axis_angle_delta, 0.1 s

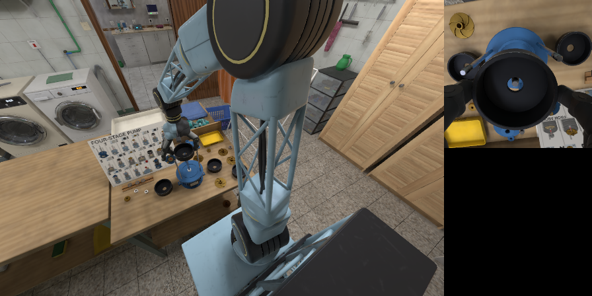R 540 74 1079, -7 2 -100, 27 96 0, 93, tips 0 -63 176, 30 95 177, 0 54 178, -30 99 175. Base. Camera 8 163 1631, 58 -35 -73, -51 -86 0

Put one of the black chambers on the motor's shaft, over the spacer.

position: 0.0 0.0 -2.1; rotation: 0.20 -0.97 -0.14 0.2; gripper: 7.8; thumb: 0.0 1.1 0.0; index: 0.0 0.0 0.0; middle: 0.0 -1.8 -0.2; ring: 0.0 0.0 0.0
